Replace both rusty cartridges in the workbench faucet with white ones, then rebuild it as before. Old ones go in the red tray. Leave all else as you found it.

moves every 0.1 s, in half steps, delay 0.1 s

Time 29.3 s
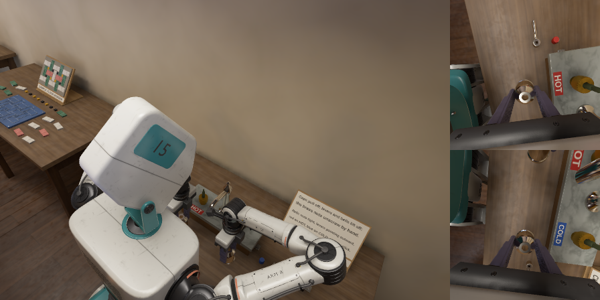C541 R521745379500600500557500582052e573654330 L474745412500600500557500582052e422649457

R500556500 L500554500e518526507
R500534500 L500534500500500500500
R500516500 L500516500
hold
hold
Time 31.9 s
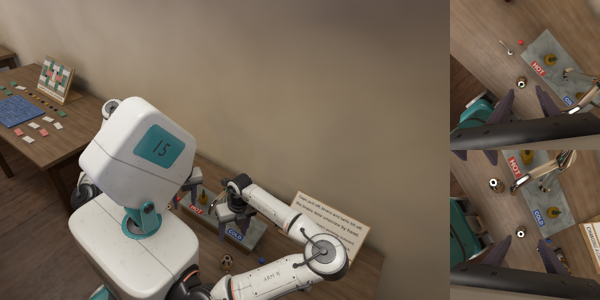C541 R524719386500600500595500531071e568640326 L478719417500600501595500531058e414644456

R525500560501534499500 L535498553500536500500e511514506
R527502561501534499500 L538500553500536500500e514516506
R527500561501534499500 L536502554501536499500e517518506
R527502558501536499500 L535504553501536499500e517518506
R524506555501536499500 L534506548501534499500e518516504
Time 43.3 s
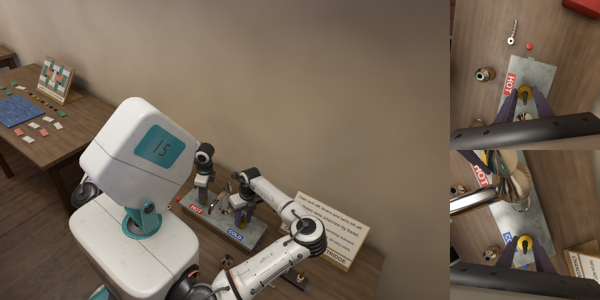C541 R536740413501600500584500554040e567655347 L494740442500600500509500600040e423655459

R499496501501392501500 L503496500500392500500e503480492
R499496501501392501500 L503496500500392500500
R499496501500390500500e503510500 L503496500501390499500e504476490
R499496501500390500500 L503496500501390499500
R497496500500392500500 L501496501500392500500e503476489
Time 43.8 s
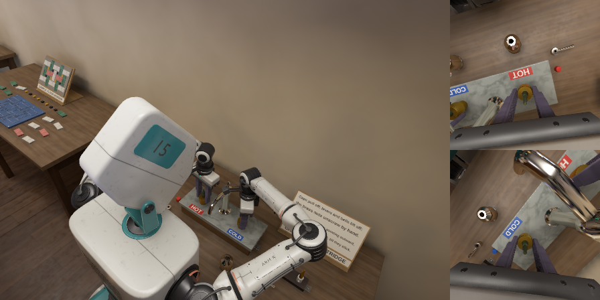C541 R536739413501600500507500600040e569659347 L494740442499600499425500566040e424650457

R497496500500392500500 L501496501500392500500
R497496500499390501500 L501496501501392499500
R499496499499390501500e501506501 L501496501501390501500e509472483
R499496499500392500500 L501496501501390501500
R499496499500392500500 L501496501501392501500
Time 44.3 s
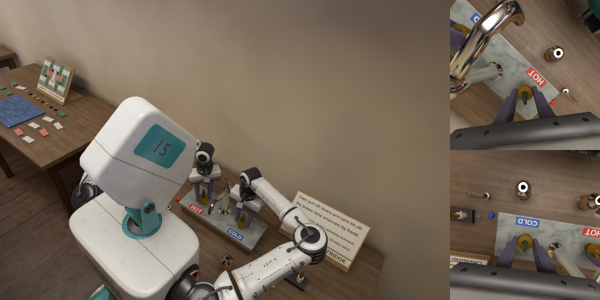C541 R536739413500600500412500547040e570663347 L494739442500600499409500459040e426643454

R499496499500398500500 L500496500500400500500e509472480
R499496499500436500500 L500496500500438500500
L500496500500478500500
hold
hold
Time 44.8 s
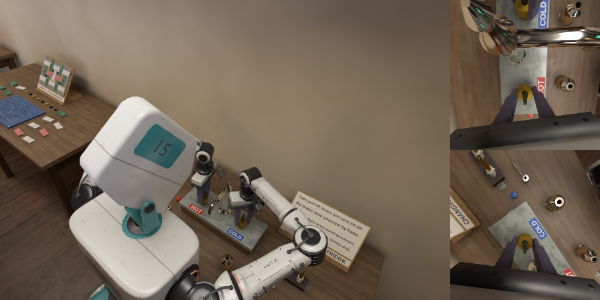C541 R536739413500600500402500479040e570665347 L494739442500600499456500410040e427638450

R500496500500500500513 L500496500500500500513
hold
hold
hold
hold
hold
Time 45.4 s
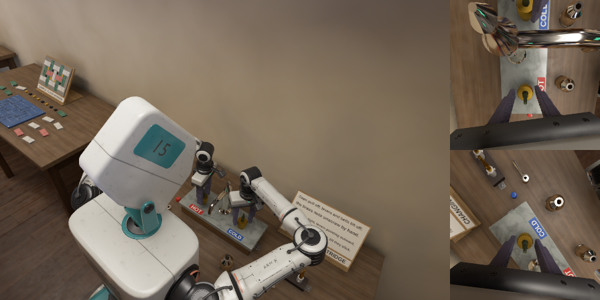C541 R536739414500600500402500479053e570665347 L495739442500600500457500410053e427638450

R499502499500508500500 L497500500500508500500
R499500499500546500500 L499500499500546500500
R500500500500586500500e497488500 L500502500500588500500
R500502500500606500500 L500502500500606500500
R500502500500608500500 L500502500500608500500e494524514
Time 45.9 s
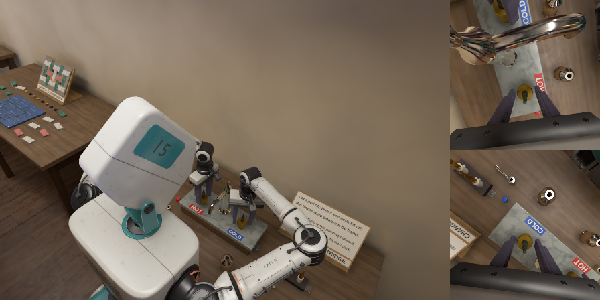C541 R536739413500600500401500514053e570664347 L494739442500600500428500430053e426641452

R500500500500608500500 L500502500500608500500
R500500500500610500500e496486501 L500500500500608500500
R500500500500610500500 L499500499500608500500
R500500500501608501500 L500502500500608500500e499518510
R500502500500608500500 L500502500500608500500
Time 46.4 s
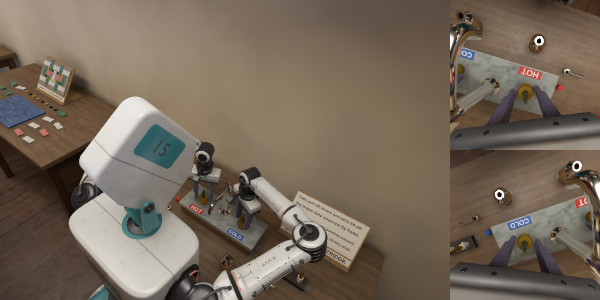C541 R536739413500600500462500593053e569661347 L494739442500600499404500526053e424648456

R500500500500608500500e493482501 L500500500500608500500
R500500500500608500500 L499500501500610500500e497516506
R500498500500608500500 L500500500500610500500
R500500500501608501500 L500498500501608499500
R500500500500610500500 L500500500500608500500e497514506
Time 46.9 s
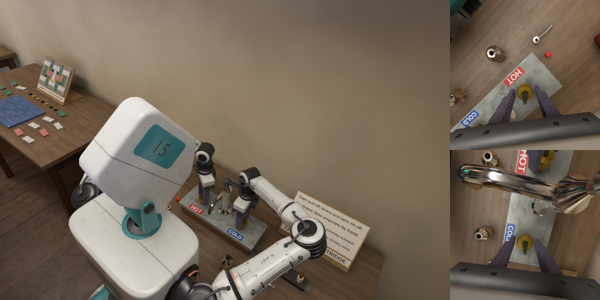C541 R536739413501600500560500580053e567657347 L494739442500600500474500597053e424653459

R500500500500610500500 L500500500500608500500
R500500500500608500500e490476501 L500500500500608500500
R501500499500608500500 L500500500500608500500
R501498501501608499500 L500500500501610499500e500510503
R500500500500608500500 L500500500501610499500
